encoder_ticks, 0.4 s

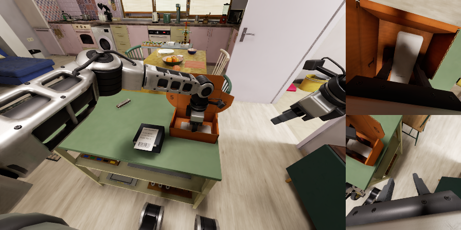R joints 127 69 -121 116 95 -67 5, 450 -278 174, 36 16 -92, 62 -78 10, 50. L joints 94 5 -110 72 100 -73 -26, 483 -14 27, 0 0 -100, -100 2 0, 54. Torso joints 206. Base. Camera 121 16 431, 72 14 -68, 19 -98 0
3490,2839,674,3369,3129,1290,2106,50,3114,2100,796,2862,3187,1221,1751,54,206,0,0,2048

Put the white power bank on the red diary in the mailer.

3490,2839,674,3369,3129,1290,2105,50,3114,2101,797,2863,3186,1221,1751,64,206,0,0,2048
